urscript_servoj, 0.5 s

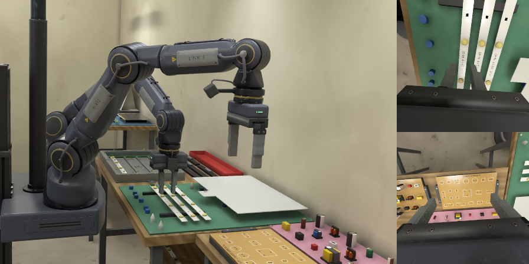R joints 37 25 -10 44 -10 96 -48, 387 -619 258, 0 0 -100, 0 100 0, 110. L joints -36 56 22 88 -36 61 -15, 358 -155 49, 0 0 -100, 100 -1 0, 28. Torso joints 445. Base. Camera -71 -1522 465, 35 92 -15, 94 -35 6
servoj([0.6396, 0.4416, -0.1776, 0.7711, -0.1697, 1.6800, -0.8301]) # right
rq_move(0) # right
servoj([-0.6336, 0.9814, 0.3829, 1.5275, -0.6197, 1.0651, -0.2673]) # left
rq_move(191) # left
set_torso([0.445])
set_base([0.000, 0.000, 0.0000])

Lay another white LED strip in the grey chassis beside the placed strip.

servoj([0.6398, 0.4417, -0.1775, 0.7705, -0.1692, 1.6809, -0.8304]) # right
servoj([-0.6344, 1.0039, 0.3714, 1.5349, -0.6325, 1.0298, -0.2579]) # left
set_base([0.000, 0.000, 0.0002])
